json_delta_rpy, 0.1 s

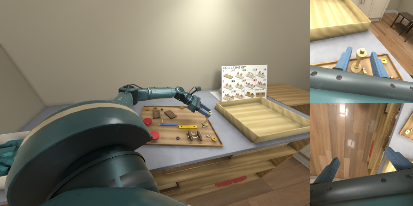R 479 -95 334, 0 0 -100, 0 100 0, 110. L 595 302 105, 49 -76 -43, -84 -55 0, 45. Base. Head 57 34. Camera 77 74 495, 45 69 -57, 84 -54 0

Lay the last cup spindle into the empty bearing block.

{"left": {"position": {"x": 0.4, "y": -0.6, "z": -0.5}}}
